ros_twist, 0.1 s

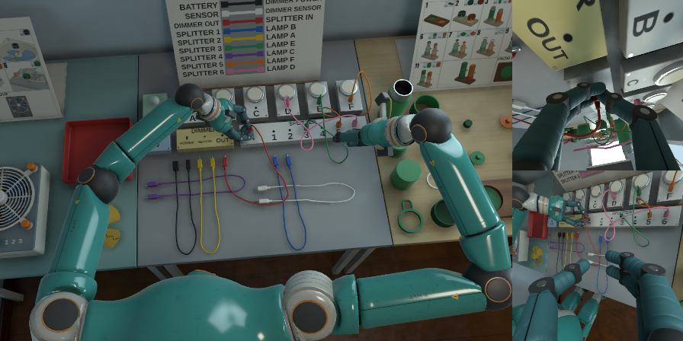R 436 -361 285, 34 47 -81, 17 -88 -44, 21, tips 0 -19 146, 12 18 147, -12 19 147. L 599 -148 47, 1 -58 -82, 94 -26 20, 0, tips 0 7 144, 12 2 142, -12 -12 147. Base. Camera -19 -120 1270, 37 -3 -93, -8 -100 0

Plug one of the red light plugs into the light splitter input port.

right_twist: {linear: {x: 0.000, y: 0.000, z: 0.000}, angular: {x: 0.00, y: 0.00, z: 0.00}}
right_gripper: {position: 0.021}
right_thumb: {thumb_x: 0.000, thumb_y: 0.000, thumb_z: 0.000}
right_index: {index_x: 0.000, index_y: 0.000, index_z: 0.000}
right_middle: {middle_x: 0.000, middle_y: 0.000, middle_z: 0.000}
left_twist: {linear: {x: 0.007, y: -0.004, z: 0.071}, angular: {x: 0.00, y: 0.00, z: 0.00}}
left_gripper: {position: 0.000}
left_thumb: {thumb_x: 0.000, thumb_y: 0.000, thumb_z: 0.000}
left_index: {index_x: 0.000, index_y: 0.000, index_z: 0.000}
left_middle: {middle_x: 0.000, middle_y: 0.000, middle_z: 0.000}
cmd_vel: {linear: {x: 0.000, y: 0.000}, angular: {z: 0.00}}
